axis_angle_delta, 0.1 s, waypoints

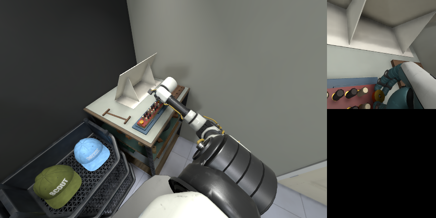R 494 -482 69, 0 0 -100, 93 -37 0, 15, tips 13 33 124, 24 63 126, 6 62 124, -10 40 61, -21 40 55. Base. Head -46 45. Camera 63 -73 603, 48 -50 -72, -72 -70 1

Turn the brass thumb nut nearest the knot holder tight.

position: 0.0 0.2 0.2; rotation: -0.04 -0.04 -1.00 7.0; gripper: 0.1; thumb: 0.4 2.1 -0.7; index: -0.2 -1.4 -0.4; middle: 0.0 -0.9 -0.3; ring: 0.0 0.1 -0.3; little: 0.0 0.1 -0.1
base: 0.0 0.0 0.0
head: 0.9 0.1
